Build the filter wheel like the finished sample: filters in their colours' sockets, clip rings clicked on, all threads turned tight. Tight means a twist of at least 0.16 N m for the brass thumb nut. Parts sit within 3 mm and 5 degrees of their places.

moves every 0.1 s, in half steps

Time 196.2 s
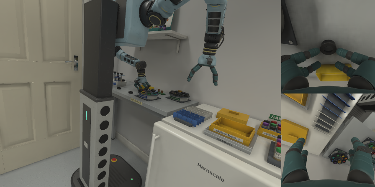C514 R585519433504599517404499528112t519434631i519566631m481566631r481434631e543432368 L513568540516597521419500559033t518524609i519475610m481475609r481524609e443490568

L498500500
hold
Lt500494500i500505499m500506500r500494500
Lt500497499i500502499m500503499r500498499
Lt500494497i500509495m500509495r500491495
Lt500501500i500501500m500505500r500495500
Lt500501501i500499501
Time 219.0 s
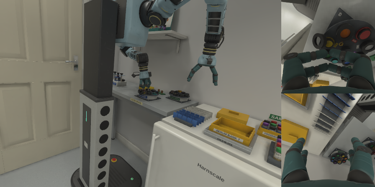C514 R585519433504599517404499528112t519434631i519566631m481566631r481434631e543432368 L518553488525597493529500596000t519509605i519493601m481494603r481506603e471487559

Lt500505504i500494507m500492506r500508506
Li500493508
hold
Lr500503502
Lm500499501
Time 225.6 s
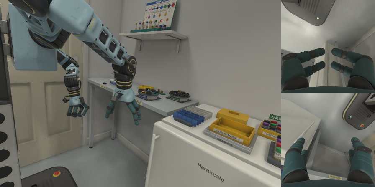C514 R490562386504599517404499528112t519434631i519566631m481566631r481434631e448473321 L422596441525597493529499596012t519515609i519486609m481486609r481514609e375528512

R498558500e498562500 L498560500e502562500
R498560500e500564500 L498562500e502564498
R498562500e500564500 L498562500e500564498
R498562500e500562500 L498562500e500562498
R498558500e500560500 L498560500e500560500
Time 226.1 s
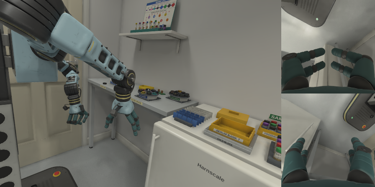C514 R490574386504599517404499528112t519434631i519566631m481566631r481434631e448485321 L422608441525597493529499596012t519515609i519486609m481486609r481514609e375541512

R498560500e500560500 L498560500e502560500
R498560500e500562500 L498560500e502562500
R498562500e500564500 L498562500e500564498
R498558500e498562500 L498560500e500562500
R496562500e500562500 L498562500e500562498
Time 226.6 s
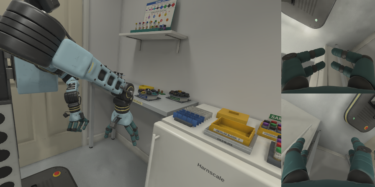C514 R490586386504599517404499528112t519434631i519566631m481566631r481434631e448497321 L422620441525597493529499596012t519515609i519486609m481486609r481514609e375552512

R496558500e498560500 L498558500e502560500
R496560500e500562500 L498560500e502562500
R498560500e500564500 L498562500e502562500
R498562498e500564500 L498564500e500564498
R498562498e500562500 L498562500e500562498
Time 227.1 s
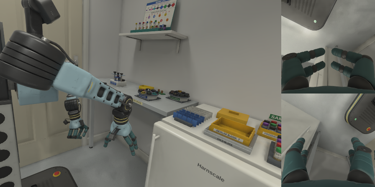C514 R490598386504599517404499528112t519434631i519566631m481566631r481434631e448509321 L422632441525597493529499596012t519515609i519486609m481486609r481514609e375564512

R498560500e500560500 L498560500e500560498
R498556500e500558500 L498556500e502558500
R498556500e500560500 L498558500e502560500
R498558500e500562500 L498558500e502560500
R498556500e500562500 L498558500e500560500
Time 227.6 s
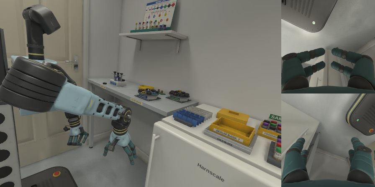C514 R490609385504599517404499528112t519434631i519566631m481566631r481434631e448520321 L422643441525597493529499596012t519515609i519486609m481486609r481514609e375576512

R498552500e498560498 L500552500e502558500
R498546500e494558498 L500546500e502556502
R498536500e496548498 L498538500e502546502
R498528500e498536498 L498528500e502534500
R498518500e500522500 L498520500e500520500
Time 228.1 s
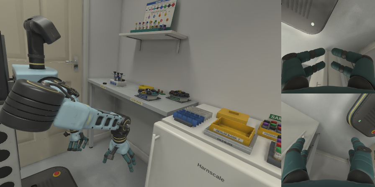C514 R490618386504599517404499528112t519434631i519566631m481566631r481434631e447531320 L422652441525597493529500596012t519515609i519486609m481486609r481514609e375586512

hold
hold
hold
hold
L491504511t500502500i500497500m500497500r500502500
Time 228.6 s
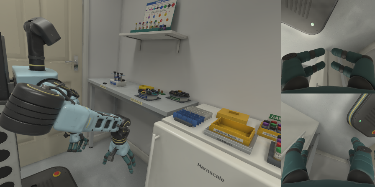C514 R489619386504599517404499528112t519434631i519566631m481566631r481434631e447532320 L422654441525597493529500596012t519515609i519486609m481486609r481514609e375587512

L480512522500502500500t500510501i500489501m500489501r500510501
L459524539498508500500t500510500
L438536551498520500500m500492500r500508500
L414546555500548500500
L398554548500576500500
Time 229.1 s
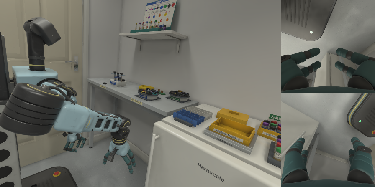C514 R489619386504598517404499528112t519434631i519566631m481566631r481434631e447532320 L412659449524597489542500591033t519525609i519475610m481475609r481524609e367585519

L390556531500598500500
L391554517500610500500
L396548502500614502500e484478521
L399546494500616502500e477502508
L403546486500616502500e466524497
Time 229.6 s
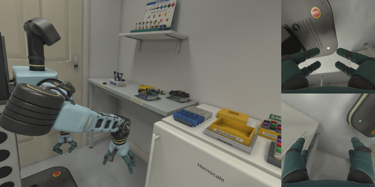C514 R490619385504599517404499528112t519434631i519566631m481566631r481434631e447532320 L392669451510597477592500540033t519525609i519475610m481475609r481525609e361579525

L404546480500618500500e461536489
L406546474500618500500e462546479
L405548470500618500500e478548472
L403554464500618500500e509544465
L400560456500614500500e538542455
